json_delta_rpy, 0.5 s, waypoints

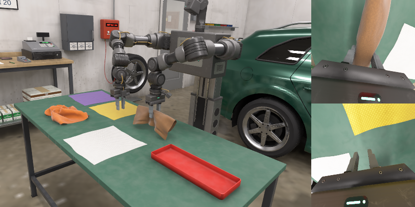R 550 -165 893, 0 5 -100, -100 0 0, 28. L 486 69 902, 0 0 -100, 100 0 0, 42. Base. Camera 1383 981 1389, -67 -68 -31, -72 69 5

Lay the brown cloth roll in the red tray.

{"right": {"position": {"x": 0.3, "y": 0.6, "z": -0.4}, "rotation": {"roll": 0.4, "pitch": 0.7, "yaw": 0.0}, "grip": 0.24}, "left": {"position": {"x": 19.8, "y": 62.8, "z": 7.2}, "rotation": {"roll": 0.2, "pitch": 0.1, "yaw": 0.0}, "grip": 0.36}}
